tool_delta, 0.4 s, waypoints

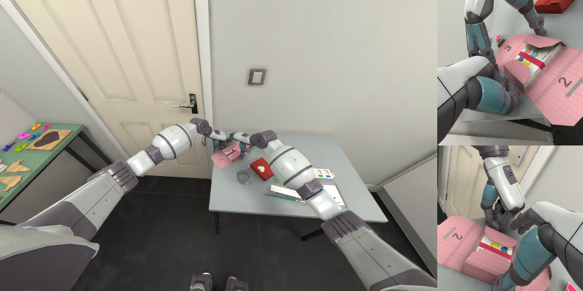R 107 705 597, -18 98 9, -53 -18 83, 117, tips 23 -8 153, 30 129 154, 6 130 154. L 2 742 647, -4 99 12, -95 0 -32, 0, tips 46 -81 125, 29 -56 79, 8 -50 80. Base. Camera 1540, 0 75 66, 100 0 0

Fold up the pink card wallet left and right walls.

R499500511517500502494t499503501i500497501m500496500 L494501498500499500500t499498499i501500500m500500500 B500500500
